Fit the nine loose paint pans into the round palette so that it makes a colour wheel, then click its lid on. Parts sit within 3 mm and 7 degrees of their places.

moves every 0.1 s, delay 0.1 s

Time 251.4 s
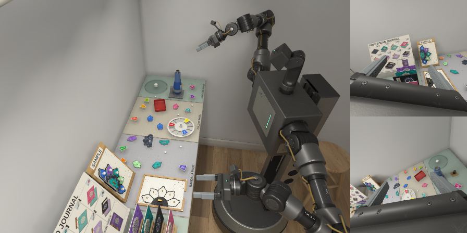C544 R535693594416555498518532593110e637667636 L522718378402515510516544589110e638725331

hold
R500499500 L500499500
R500495500e500495500 L500495500e500495500
R500490500e500490500 L500490500e500490500
R500484500e500484500 L500484500e500485500
R500481500e500481500 L500480500e500481500
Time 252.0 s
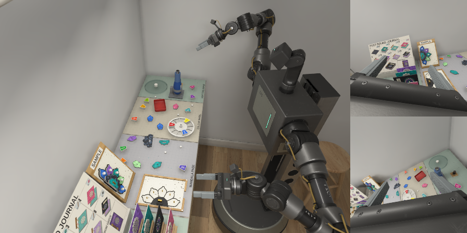C544 R534690594416555498518532593110e637663636 L522715378402515510516544589110e638721331

R500476500e501477499 L500475500e500474499
R500473500e501476498 L500474500e500470499
R501475500e501477499 L500476500e500473499
R500477500e501478500 L500477500e500476500
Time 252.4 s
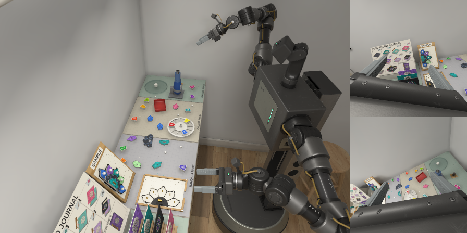C544 R534681594416555497518532593110e637656636 L522707378402515510516544589110e638713331

R500479500e500479501 L500479500e500480500
R500479500e500479500 L500479500e500480500
R500480500e500479500 L500480500e500480500
R500478500e500478500 L500478500e500478500
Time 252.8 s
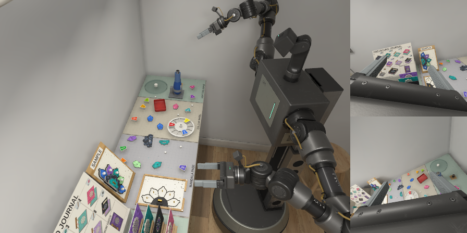C544 R535672594416555497518532593110e638647636 L522698378402515510516544589110e638704331

R500479500e500479501 L500479500e500480500
R500478500e500478500 L500477500e500478500
R500479500e500479500 L500479500e500479500
R500479500e500479500 L500479500e500479500
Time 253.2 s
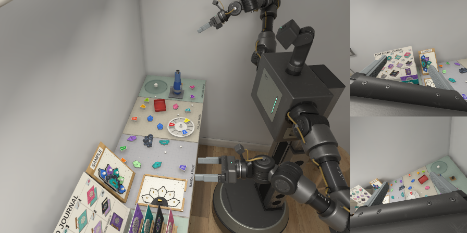C544 R535662594416555497518532593110e638636636 L522687378402515510516544589110e638693331

R500480500e500480501 L500480501e500481500
R500478500e500479500 L500478500e500479500
R500479500e500479500 L500479500e500479500
R500479500e500479500 L500479500e500479500
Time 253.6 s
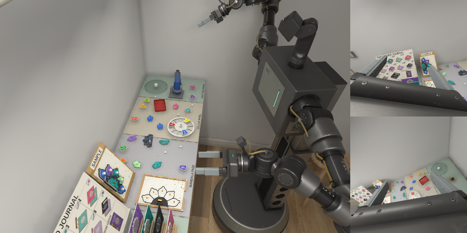C544 R534655594416555497518532593110e638630636 L522680378402515510516544589110e637686331

R500479500e500479500 L500479500e500479500
R500478500e500479500 L500478500e500479500
R500480500e500480501 L500480500e500480500
R500479500e500479501 L500479500e500479500
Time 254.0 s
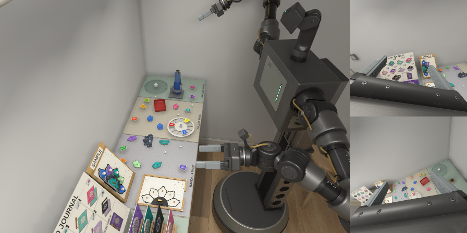C544 R534646594416555497518532593110e638621636 L522672378402515510516544589110e638678331

R500479500e500479501 L500479500e500479500
R500478500e500478500 L500478500e500479500
R500480500e500479501 L501480500e500480500
R500482500e500481502 L501482500e500484501
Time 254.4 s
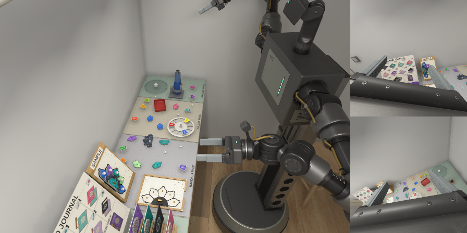C544 R534636594416555497518532593110e637610636 L522662378402515510516544589110e638667331

R500487500e499485503 L500487500e500490501
R500492500e499491502 L500493501e500495501
Re500497501 L500497500
L500499500
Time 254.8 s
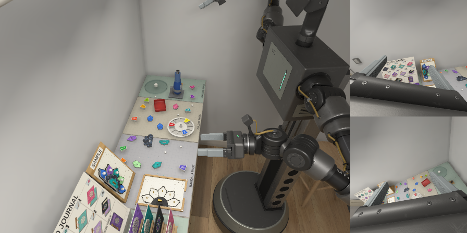C544 R535632594416555498518532593110e637606636 L523657378402515510516544589110e638665331

hold
hold
hold
B501500502
B506500511
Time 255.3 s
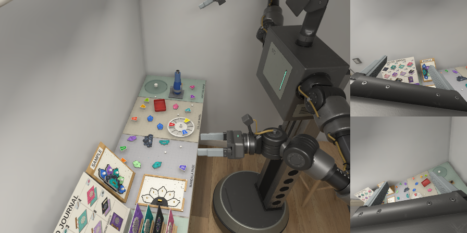C544 R534632594416555498518532593110e637606636 L523657378402515510516544589110e638664331

B514500526
B522501543
R494501497 L496502497 B529501556
L496503496 B534502565
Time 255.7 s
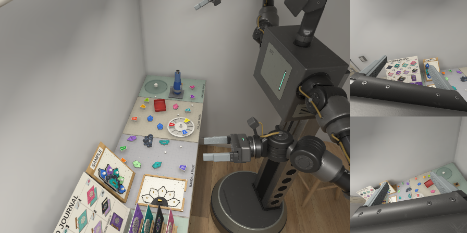C544 R521632584417554490510532594110e614606633 L527657368401515502508544589110e647664330

R497500497 B538502572
B539503575
B540503575
B538503571
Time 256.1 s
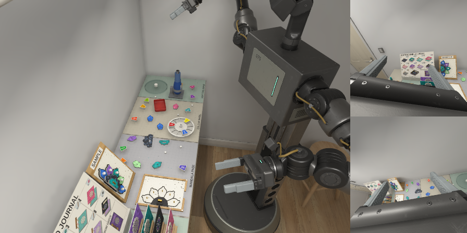C544 R492632556420555476493532595110e580606624 L537658345402515484492544590110e661665330

B534502564
B528502553
B521501540
B514501526
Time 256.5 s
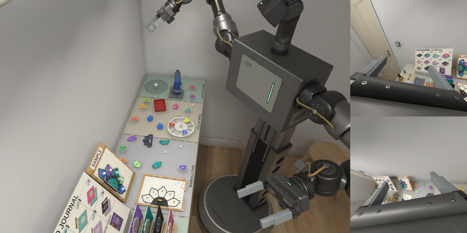C544 R468632523426555461476532592110e543606606 L552658324407515466476544587110e677665333

R504498504 L502498503
R504499505 L501498504
hold
hold
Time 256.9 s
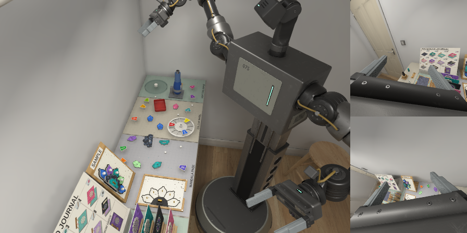C544 R464632515428555458472532591110e535606601 L557658320409515462472543586110e680664333

L499500499
R498500498
hold
hold
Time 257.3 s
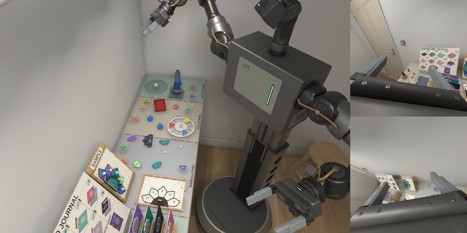C544 R464632515428555458472532590110e535606601 L557657320409515462472544585110e681664333

hold
hold
hold
R499500499
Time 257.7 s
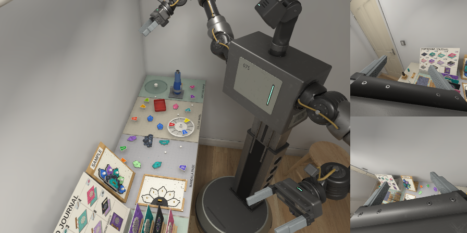C544 R465632516428555458471532590110e535606601 L557657320409515462472544585110e681664333

R497502499499500499500
R494505501497501498500
R490509502494502496500e491512504
R485514503492502495500e488517505
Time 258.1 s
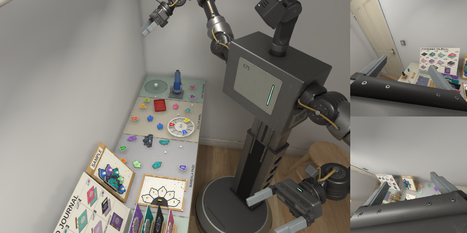C544 R464633515428555457472534590110e533608602 L557657320409515462472544585110e681664333

R480519502490503493500e484521505
R477524501489504492500e479527505
R474530499488504490500e475531503
R472537495487504488500e472534501
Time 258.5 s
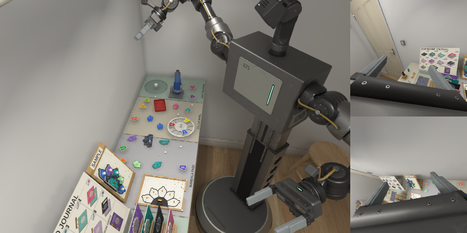C544 R456640516432556453480548586110e527616603 L557657320409515462472544585110e681664333

R470545492487505487500e468538498
R470553488488505486500e466541495
R471559483489505485500e463544490
R474566476490505484500e461545485
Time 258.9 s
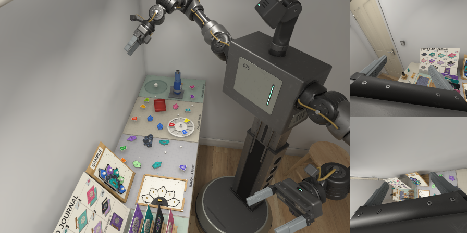C544 R443660512440559446497566575110e511636601 L557657320409515462472544585110e681664333

R478572469493504484500e460543479
R483576464496503484500e461541474
R490581462499502484500e462539469 Le499501500
R496584462502502486500e464537466
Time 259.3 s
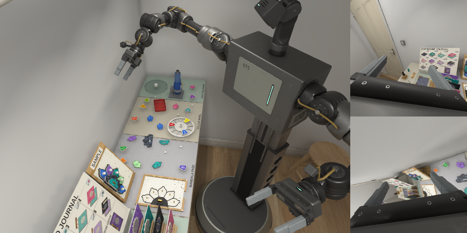C544 R435686501450566443514571569110e498649594 L557657320409515462472544585110e681664333

R502584466506501488500e467531464
R508585473510500489500e471528464
R512582479513499492500e474525463
R516578484514498494500e477521462
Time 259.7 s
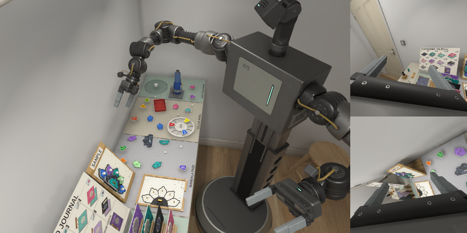C544 R436721487463578449528562573110e485662579 L557657320409515462472544585110e681664333

R517572489515497496500e479517462
R516564493516497497500e481514463
R515557498516496499500e484513464
R513549501515495500500e487511467
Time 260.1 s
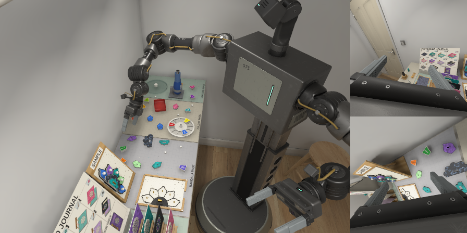C544 R442750482470589465528543586110e476670564 L557657320409515462472544585110e681664333

R511542504514495501500e489509470
R507533505512496502500e491506474
R505526506510496503500e493504477
R503520505509496503500e494502480
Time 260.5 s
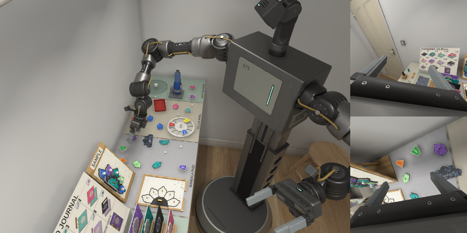C544 R446768483470594481522526594110e472674551 L557657320409515462472544585110e681664333

R502515505507497502500e495500484
R501510504505498501500
R500504502502499501500
hold
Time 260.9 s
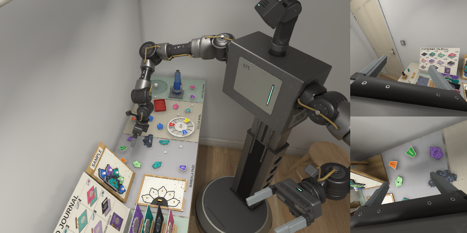C544 R447775485468594489517517597110e470674545 L557657320409515462472544585110e680664333

hold
hold
R500500500
R500500500500500500460
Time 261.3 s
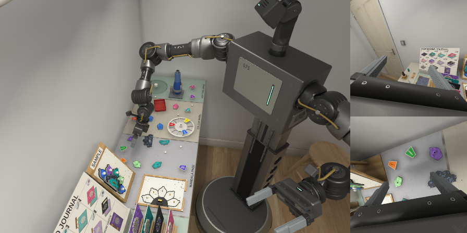C544 R447775485468594489516517597110e470674545 L557657320409515462472544585110e681664333

R496503501500503499460
R491507503498507497460
R485510504496515495460
R479512505495522493470
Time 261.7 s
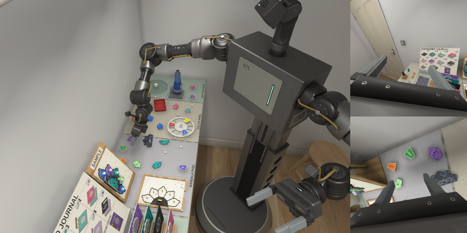C544 R445777486470595490523518596069e470675544 L557657320409515462472544585110e681664333

R476513505494528491500
R475512507494531491500
R474512507494533490500
R474513507495533490500
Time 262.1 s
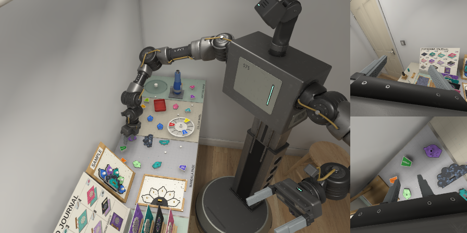C544 R435782488478597493561520577046e471679541 L557657320409515462472544585110e681664333

R477518506497532490500
R483524505498529491500
R490522502499521494500
R496514502500511497500
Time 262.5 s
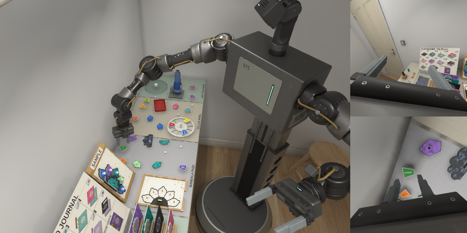C544 R427790490489599495589512543046e471686529 L557657320409515462472544585110e681664333

R499505501
R500502501
hold
hold
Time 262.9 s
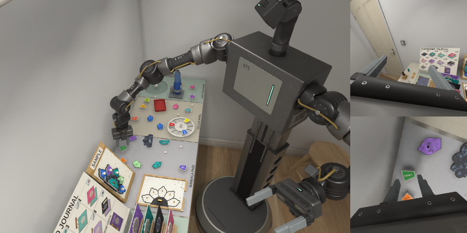C544 R426793490490599496592510538046e472689524 L557657320409515462472544585110e680664333

hold
R499506501
R498513501
R499518501
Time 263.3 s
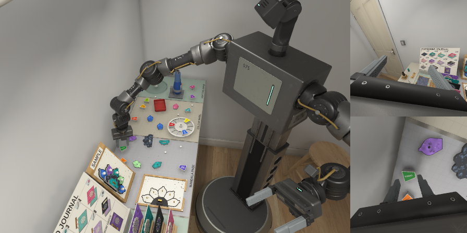C544 R426795490491599496592510539046e473690522 L557657320409515462472544585110e681664333

R499517500
R499513500
R500508501
R500503500
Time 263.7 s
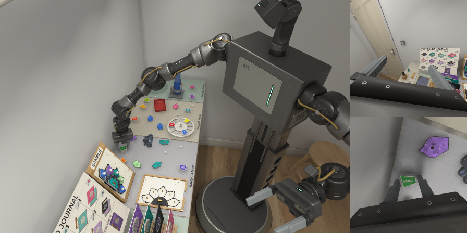C544 R425801490491599496592510539046e475694518 L557657320409515462472544585110e681664333

hold
hold
hold
R500500500500500500482
hold
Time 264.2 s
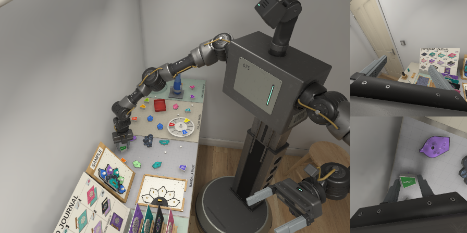C544 R425801490490599496592510539046e475695517 L557657320409515462472544585110e680664333

hold
hold
R500499501
R501492502500499500500
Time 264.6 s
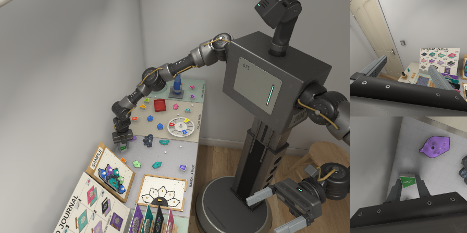C544 R425801490490599496592510539036e475695517 L557657320409515462472544585110e680664333

R503484505500497501500
R509474513500491503500
R516467523501484504500
R523465532503478508500
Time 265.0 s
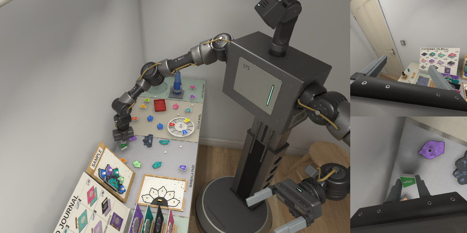C544 R427796493489599496589512544036e473690527 L557658320409515462472544586110e681664333

R529470537505473511500
R535479539507471513500
R538486538510469513500
R540493537512468510500
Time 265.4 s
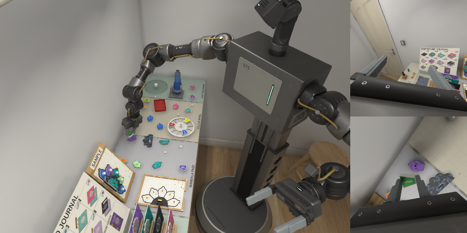C544 R437783507476597496566519572036e475679555 L557657320409515462472544585110e681664333

R540497534513468505500
R541499532514468501500
R543500530514467499500
R544501527514466498500
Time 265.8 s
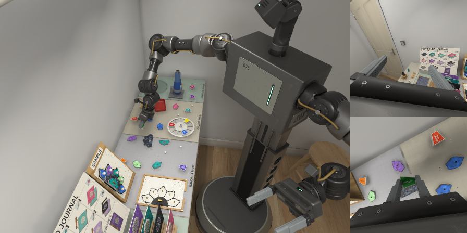C544 R453781521467594500526509596036e481674570 L557657320409515462472544585110e681664333

R544500523514466497500
R546500519514467497500
R547500516513466497500
R549501513513466496500
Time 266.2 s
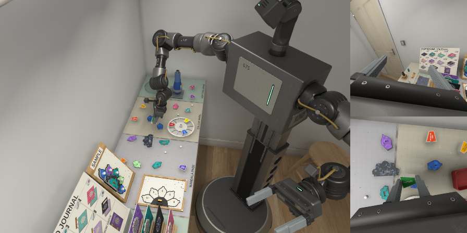C544 R471781531469595504479489597036e486672578 L557657320409515462472544585110e681664333

R551501510512466495500e503502503
R552501506510467492500e502504500
R550501503507469487500e502503501
R550503502504470482500e501500501
